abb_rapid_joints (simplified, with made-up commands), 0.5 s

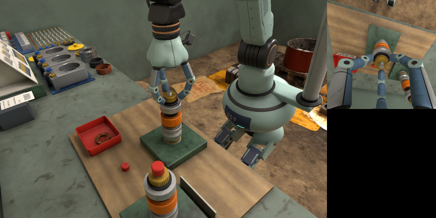R joints -12 9 81 -3 79 -62, 467 87 1064, 1 0 -100, 27 96 0, 44, tips 0 -30 146, 26 15 146, -26 15 147. Torso joints 156. Base. Camera 734 474 1365, -43 -68 -60, -81 58 -7
MoveAbsJ [-11.5,8.8,80.6,-2.6,79.0,-62.5], v10, fine, tool0;
g_MoveTo 43.6;
Set_thumb [0.0,-29.9,146.4];
Set_index [25.5,14.6,146.3];
Set_middle [-26.0,14.9,146.8];
Set_torso [156.0];
Set_base [0.0,0.0,0.0];

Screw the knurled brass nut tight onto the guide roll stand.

MoveAbsJ [-11.4,8.8,80.6,-2.3,79.0,-124.4], v10, fine, tool0;
g_MoveTo 43.9;
Set_thumb [0.0,-30.1,146.4];
Set_index [25.8,15.0,146.4];
Set_middle [-26.3,15.2,146.5];
